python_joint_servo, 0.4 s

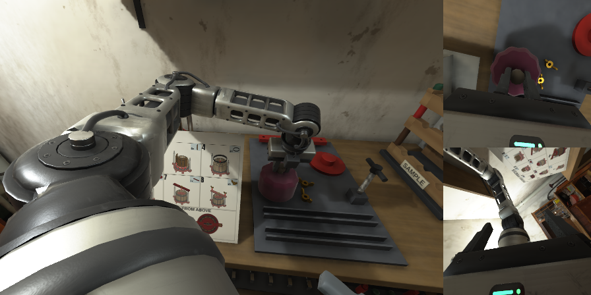R joints -11 11 -28 140 -90 72 65, 169 61 273, -25 96 11, -51 -3 -86, 110. L joints 79 59 -88 106 -115 87 101, 464 320 126, 18 23 -96, 79 -61 0, 26. Torso joints 479. Base. Head 57 38. Camera 88 73 525, 43 66 -61, 84 -54 0
right.servo_j([-0.193, 0.194, -0.481, 2.450, -1.567, 1.252, 1.134])
right.gripper.move(0.110)
left.servo_j([1.373, 1.029, -1.543, 1.847, -2.002, 1.518, 1.760])
left.gripper.move(0.026)
torso.move(0.479)
base.move(0.000, 0.000, 0.000)
head.move(0.999, 0.661)

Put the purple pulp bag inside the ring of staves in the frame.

right.servo_j([-0.196, 0.196, -0.480, 2.452, -1.566, 1.252, 1.130])
left.servo_j([1.451, 1.244, -1.468, 1.884, -1.915, 1.572, 1.531])
left.gripper.move(0.021)
